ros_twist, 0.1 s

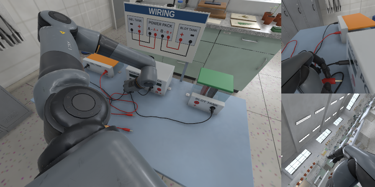R 510 -44 569, 71 69 12, 68 -72 12, 96, tips 17 -13 122, 29 106 123, 6 107 125, -18 107 121. L 396 465 41, 34 21 -92, 68 -73 8, 0, tips 16 -33 108, 25 -55 109, 6 -45 64, -14 -43 56. Base. Head 49 49. Camera 101 59 568, 43 50 -75, 75 -66 0

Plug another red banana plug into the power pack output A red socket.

right_twist: {linear: {x: 0.000, y: 0.000, z: 0.000}, angular: {x: 0.00, y: 0.00, z: 0.00}}
right_gripper: {position: 0.096}
right_thumb: {thumb_x: 0.000, thumb_y: 0.000, thumb_z: 0.000}
right_index: {index_x: 0.000, index_y: 0.000, index_z: 0.000}
right_middle: {middle_x: 0.000, middle_y: 0.000, middle_z: 0.000}
right_ring: {ring_x: 0.000, ring_y: 0.000, ring_z: 0.000}
left_twist: {linear: {x: 0.056, y: 0.027, z: 0.001}, angular: {x: 0.01, y: -0.05, z: -0.03}}
left_gripper: {position: 0.000}
left_thumb: {thumb_x: 0.000, thumb_y: 0.000, thumb_z: 0.000}
left_index: {index_x: 0.000, index_y: 0.000, index_z: 0.000}
left_middle: {middle_x: 0.000, middle_y: 0.000, middle_z: 0.000}
left_ring: {ring_x: 0.000, ring_y: 0.000, ring_z: 0.000}
cmd_vel: {linear: {x: 0.000, y: 0.000}, angular: {z: 0.00}}
head: {pan: 0.00, tilt: 0.00}
